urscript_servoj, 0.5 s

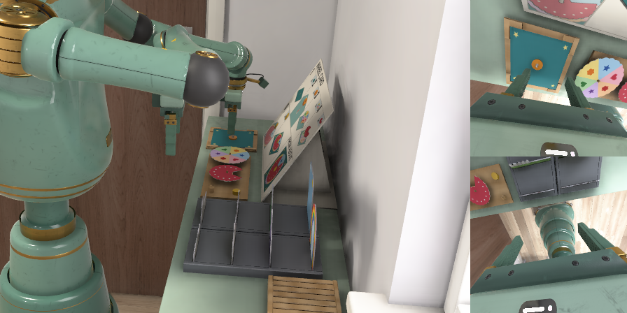R joints 87 9 -98 118 -133 103 -103, 285 17 221, 0 0 -100, 0 -100 0, 110. L joints 27 56 -32 77 89 -96 32, 422 490 64, -1 1 -100, -5 -100 -1, 69. Torso joints 418. Base. Camera 387 -1323 817, 2 90 -43, 100 0 5
servoj([1.5112, 0.1596, -1.7021, 2.0557, -2.3153, 1.8064, -1.7955]) # right
rq_move(0) # right
servoj([0.4767, 0.9753, -0.5559, 1.3425, 1.5535, -1.6804, 0.5614]) # left
rq_move(94) # left
set_torso([0.418])
set_base([0.000, 0.000, 0.0000])

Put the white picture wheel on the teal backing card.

servoj([0.4132, 0.9594, -0.6436, 1.6580, 1.5043, -1.7324, 0.9070]) # left
rq_move(0) # left
